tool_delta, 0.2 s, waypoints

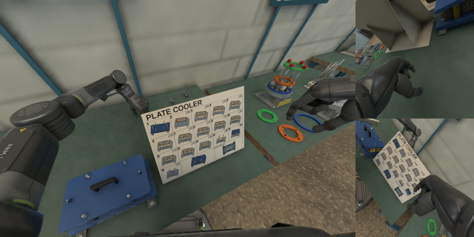R 317 225 191, 0 100 0, -75 0 66, 25, tips 15 19 124, 15 74 125, 6 43 74, -10 40 66, -22 39 60. L -200 488 439, 0 100 0, -88 0 48, 33, tips 15 -13 125, 15 -80 125, 6 -44 74, -10 -41 66, -21 -39 59. Base. Head -3 46. Camera 537, 0 75 67, 100 0 0

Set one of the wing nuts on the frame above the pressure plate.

R502496500500500500499t500500500i500500500m500501500r500500500l500500500 L501497498500500500500t500500499i500500500m500500500r500500499l499500499 B485492395 E496496
